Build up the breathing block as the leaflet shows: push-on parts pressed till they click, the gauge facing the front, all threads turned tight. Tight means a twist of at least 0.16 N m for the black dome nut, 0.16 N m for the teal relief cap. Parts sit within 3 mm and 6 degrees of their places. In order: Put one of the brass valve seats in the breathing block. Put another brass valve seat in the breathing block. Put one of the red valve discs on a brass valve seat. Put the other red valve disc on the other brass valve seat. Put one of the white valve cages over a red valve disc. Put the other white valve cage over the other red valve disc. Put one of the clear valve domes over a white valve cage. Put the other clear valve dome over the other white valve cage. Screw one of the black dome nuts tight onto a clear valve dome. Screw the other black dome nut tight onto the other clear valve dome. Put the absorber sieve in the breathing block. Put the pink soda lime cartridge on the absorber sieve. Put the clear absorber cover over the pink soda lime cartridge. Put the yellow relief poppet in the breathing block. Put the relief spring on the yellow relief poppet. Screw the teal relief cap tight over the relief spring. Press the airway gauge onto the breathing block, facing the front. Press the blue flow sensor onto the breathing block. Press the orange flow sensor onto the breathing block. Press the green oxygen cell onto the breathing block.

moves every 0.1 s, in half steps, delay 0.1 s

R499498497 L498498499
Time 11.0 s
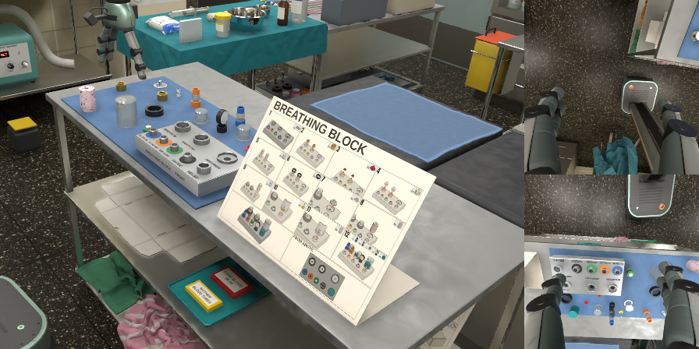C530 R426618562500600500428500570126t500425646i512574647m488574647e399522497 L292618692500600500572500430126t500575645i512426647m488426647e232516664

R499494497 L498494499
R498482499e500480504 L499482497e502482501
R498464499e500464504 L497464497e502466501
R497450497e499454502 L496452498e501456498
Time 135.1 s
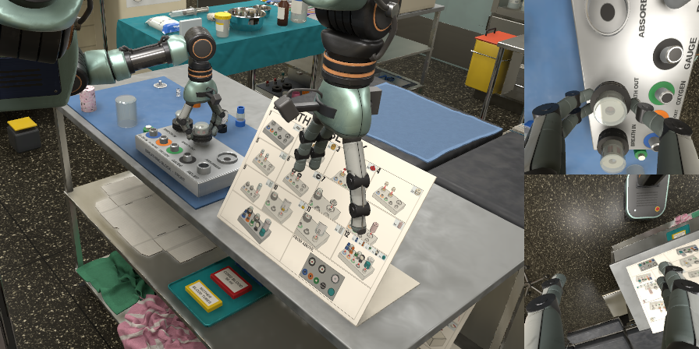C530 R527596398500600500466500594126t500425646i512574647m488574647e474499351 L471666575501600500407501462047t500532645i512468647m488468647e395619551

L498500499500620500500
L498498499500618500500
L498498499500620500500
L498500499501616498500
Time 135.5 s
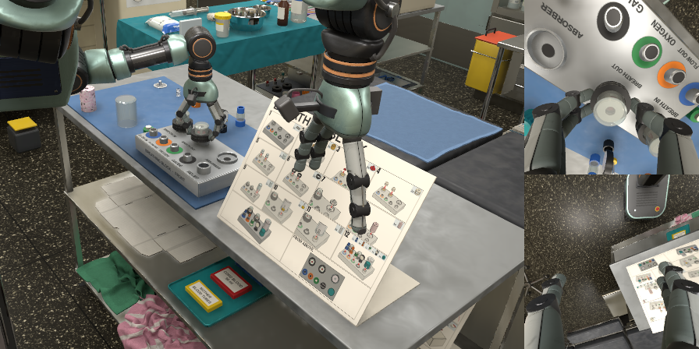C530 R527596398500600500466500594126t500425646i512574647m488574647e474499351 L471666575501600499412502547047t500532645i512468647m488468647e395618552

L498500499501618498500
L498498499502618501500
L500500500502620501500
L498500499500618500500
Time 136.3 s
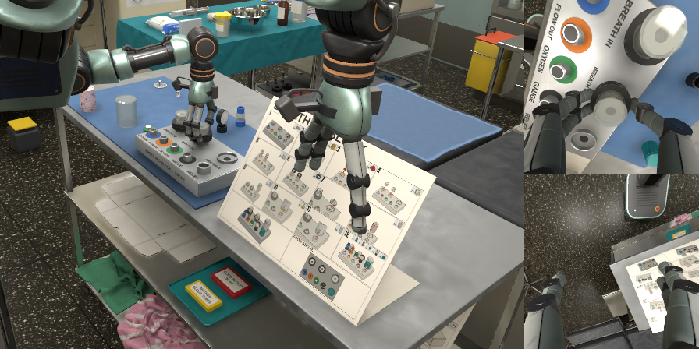C530 R527596398500600500466500594126t500425646i512574647m488574647e474499351 L471666575500600499559501581047t500532645i512468647m488468647e396618552

L498500499503596500500
L498498499502558501500
L498498499500522500500
hold
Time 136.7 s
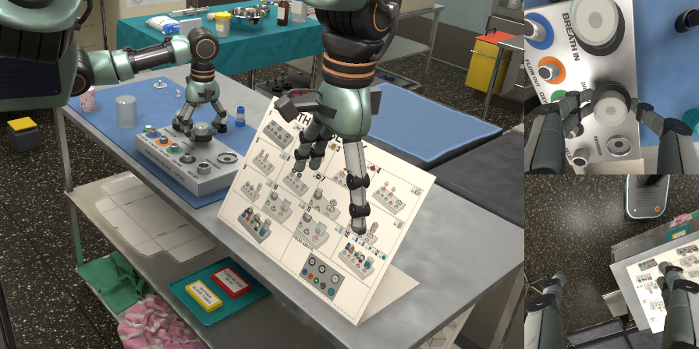C530 R527596398500600500466500594126t500425646i512574647m488574647e474499351 L471666575499600499589501546047t500532645i512468647m488468647e397619551

Lt500484497i500515497m500515497
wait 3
L500500500
hold
hold
Lt500491499i500507499m500507499
Lt500500499i500501500m500501500
Lt500501500i500499500m500499500
Lt500503500i500498500m500498500
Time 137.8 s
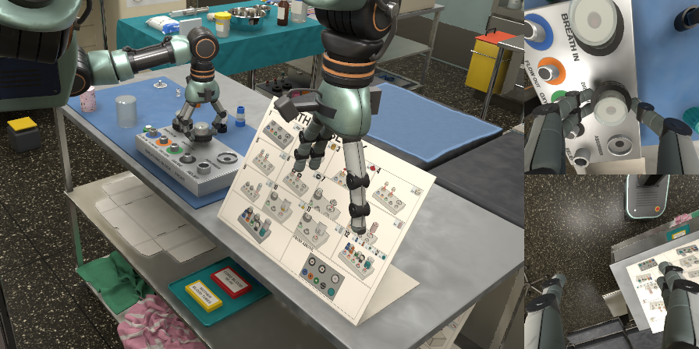C530 R527596398500600500466500594126t500425646i512574647m488574647e474499351 L471666575500600499589501546050t500534645i512467647m488467647e397619551

Lt500504500i500497500m500497500
Lt500505500i500495500m500495500
Lt500503500
Lm500498500
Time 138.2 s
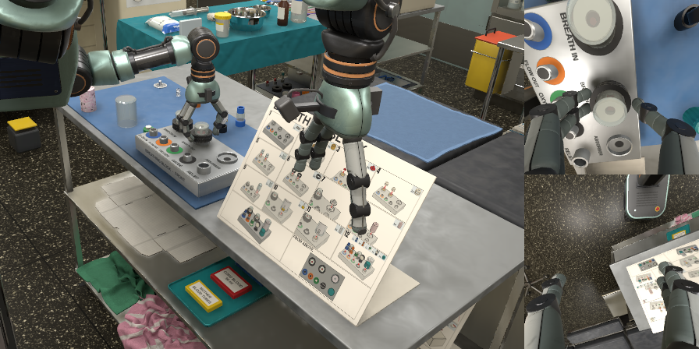C530 R527596398500600500466500594126t500425646i512574647m488574647e474499351 L472666575500600499589501546059t500539646i512463647m488463647e397619551

L497498500500480500500i500499500
L497498500500446500500
L497498500500416500500
L497498500500396500500
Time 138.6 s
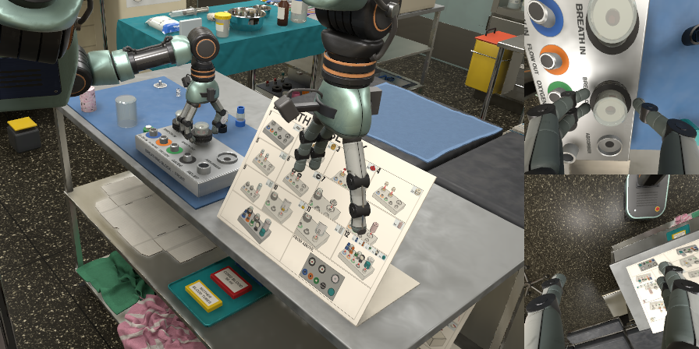C530 R527596398500600500466500594126t500425646i512574647m488574647e474499351 L472666575500600499568501573060t500539646i512462647m488462647e397619551

L496500502500384500500
L496500502500382500500
L496498499498380499500
L496498499498380499500
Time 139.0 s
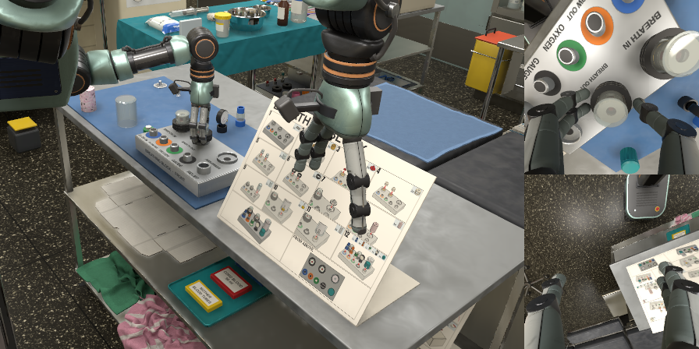C530 R527596398500600500466500594126t500425646i512574647m488574647e474499351 L471666575501600499488501599060t500539646i512462647m488462647e396619551

L496498499500382500500
L496498499500382500500
L497498498500384500500
L497500500498382499500
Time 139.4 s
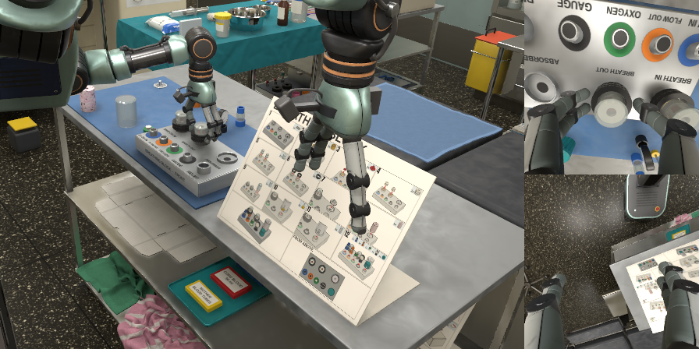C530 R527596398500600500466500594126t500425646i512574647m488574647e474499351 L471666575501600500417501556060t500539646i512462647m488462647e395619551

L498500499498382499500
L497498498500382500500
L497498498499380502500
L497498498498382499500
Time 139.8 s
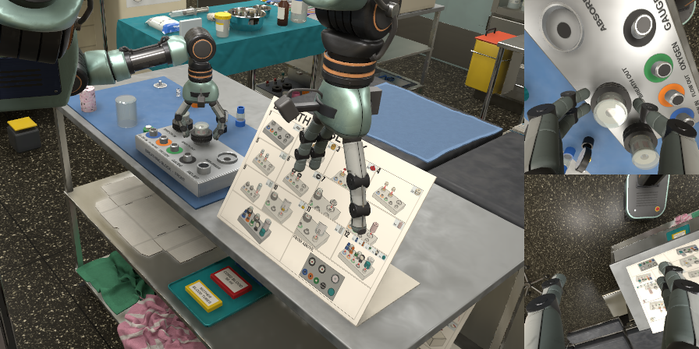C530 R527596398500600500466500594126t500425646i512574647m488574647e474499351 L471666575501600501404501474060t500539646i512462647m488462647e395619551

L498498499498380499500
L498498499500382500500
L501498498500380500500
L501498498500382500500
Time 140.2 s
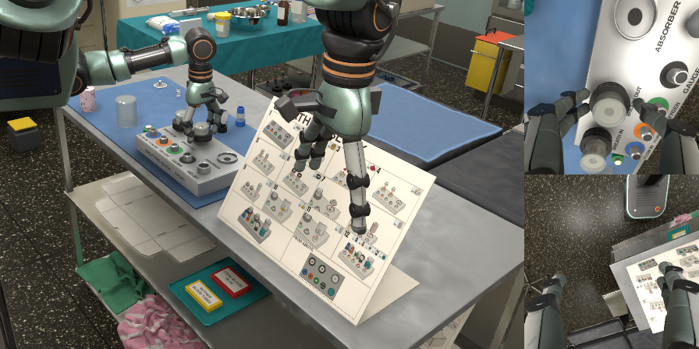C530 R527596398500600500466500594126t500425646i512574647m488574647e474499351 L471666574501600501458501409060t500539646i512462647m488462647e395619550

L498498499500382500500
L498500499498382499500
L498500499498382499500
L500498500500382500500
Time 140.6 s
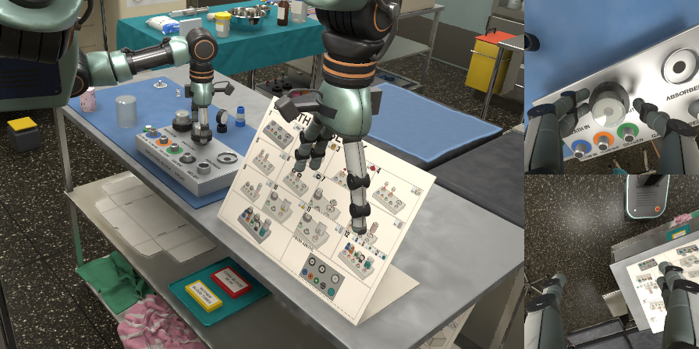C530 R527596398500600500466500594126t500425646i512574647m488574647e474499351 L471666574500600500542500409060t500539646i512462647m488462647e396619550

L500498500500382500500
L499498502500380500500
L499498502500386500500
L499498502500398500500
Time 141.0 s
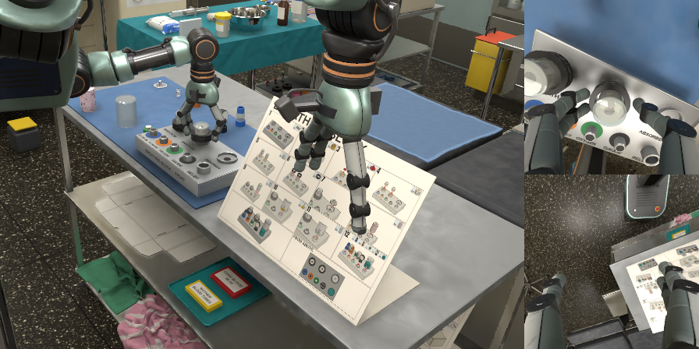C530 R527596398500600500466500594126t500425646i512574647m488574647e474499351 L471666575499600500596501471060t500539646i512462647m488462647e397619550

L499500502498422499500
L497498500498464499500
hold
L498498499
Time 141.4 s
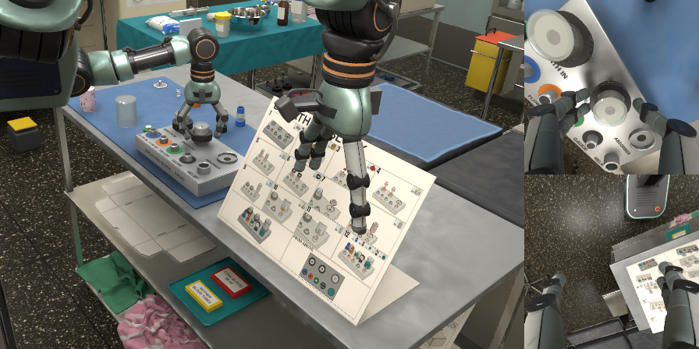C530 R527596398500600500466500594126t500425646i512574647m488574647e474499351 L471666575500600499600500506060t500539646i512462647m488462647e397619551

hold
Lt500495500i500505500m500505500
hold
Lt500495500i500505500m500505500
Lt500495500i500501500m500505500
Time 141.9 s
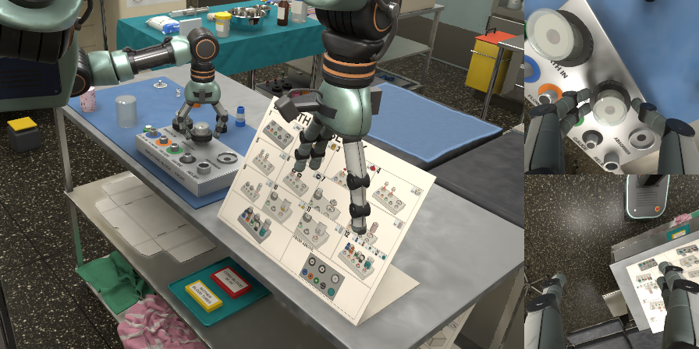C530 R527596398500600500466500594126t500425646i512574647m488574647e474499351 L472666574500600499600500506053t500535646i512464647m488466647e397619550

Lt500495500m500505500
Lt500499500i500502500m500501500
Lt500493498i500507499m500505499
Lt500487497i500512498m500510498
Lt500483495i500515497m500514497
hold
L497498500500518500500t500483495i500515497m500514497
L498498499500554500500
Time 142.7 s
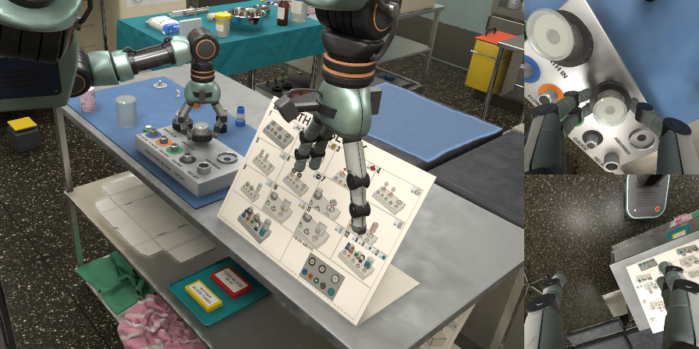C530 R527596398500600500466500594126t500425646i512574647m488574647e474499351 L472666575500600499600500504047t500531645i512466647m488468647e397619550

L498498499500586500500
L498498499501606498500
L497498500501616498500
L497498500501618498500
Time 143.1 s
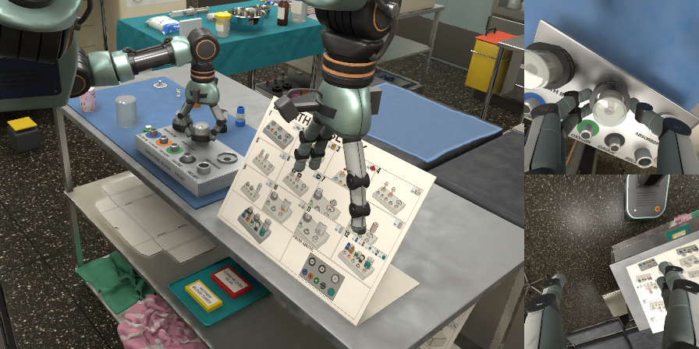C530 R527596398500600500466500594126t500425646i512574647m488574647e474499351 L471667574500600500583500444047t500531645i512466647m488468647e396619550

L498498499501620498500
L498498499501620498500
L498498499500618500500
L500498500500618500500
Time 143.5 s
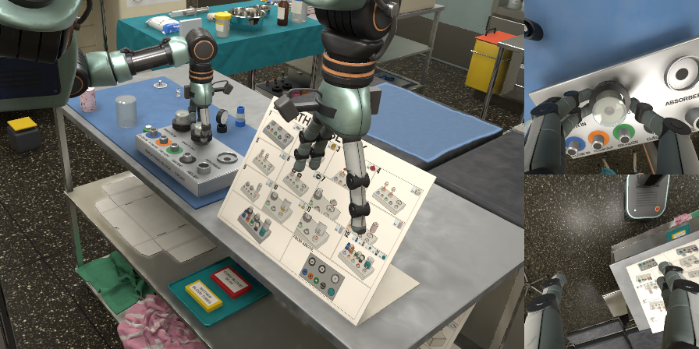C530 R527596398500600500466500594126t500425646i512574647m488574647e474499351 L471667574500600501510501401047t500531645i512466647m488468647e395619550

L500498500500618500500
L500498500501618498500
L500498500500618497500
L501498498500616500500
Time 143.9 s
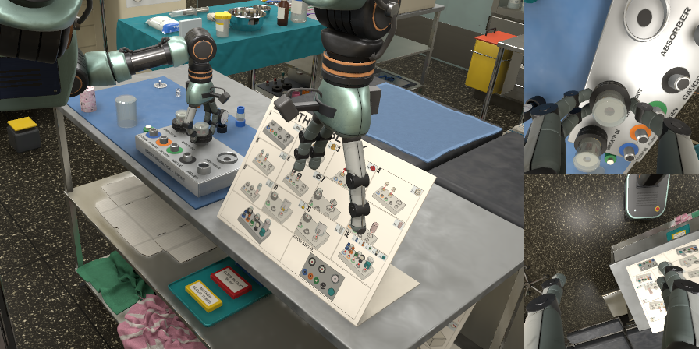C530 R527596398500600500466500594126t500425646i512574647m488574647e474499352 L470667575501600501431501428047t500531645i512466647m488468647e394619551

L501498498500618500500
L501498498500618500500
L500498497500618500500
L500498497500618500500
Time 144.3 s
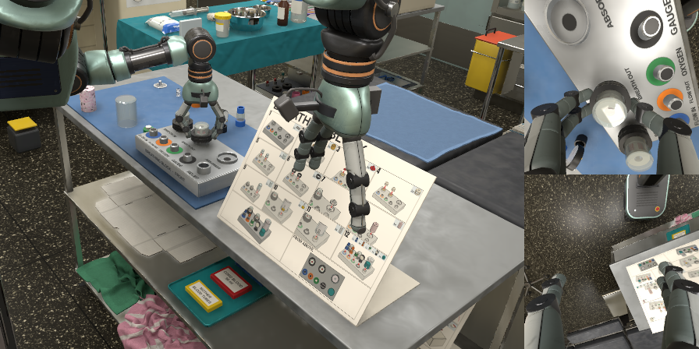C530 R527596398500600500466500594126t500425646i512574647m488574647e474499351 L471667575501600500400501505047t500531645i512466647m488468647e395619551

L501498496498620499500
L501498496498618499500
L500498497500620500500
L498498496500618500500
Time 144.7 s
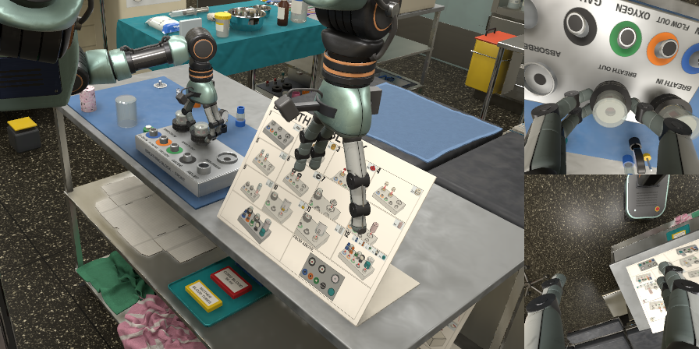C530 R527596398500600500466500594126t500425646i512574647m488574647e474499351 L471667576501600499439501579047t500532645i512467647m488469647e395619552

L498498496500620500500
L498498496500620500500
L498498496500618500500
L498498496500620500500
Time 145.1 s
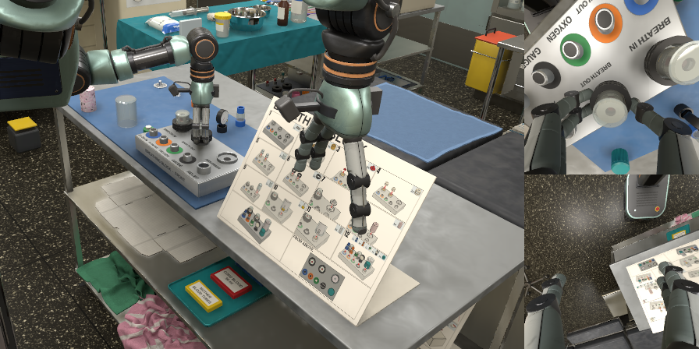C530 R527596398500600500466500594126t500425646i512574647m488574647e474500351 L472667575500600499510501600047t500532645i512467647m488469647e396619551

L498498496501612498500
L497498498501606498500
L498498499500576500500
L498498499500536500500
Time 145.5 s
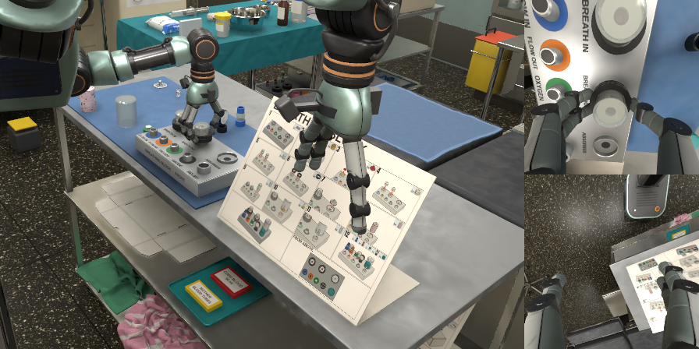C530 R527596398500600500466500594126t500425646i512574647m488574647e474500351 L472667575500600499584500554047t500532645i512467647m488469647e397619551

L498498499500510500500
hold
hold
Lt500491499i500507499m500507499
